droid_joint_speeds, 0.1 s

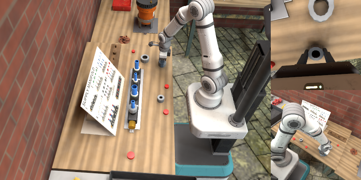R joints 51 23 129 0 28 -43, 312 -309 21, 0 0 -100, -14 -99 0, 51. Torso joints 429. Base. Camera 476 941 1276, 1 -63 -78, -100 -2 1

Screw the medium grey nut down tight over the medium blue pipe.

[-0.03, -0.21, -0.02, 0.00, 0.22, -0.32, 0.59, 0.000, 0.000, 0.000, 0.00]
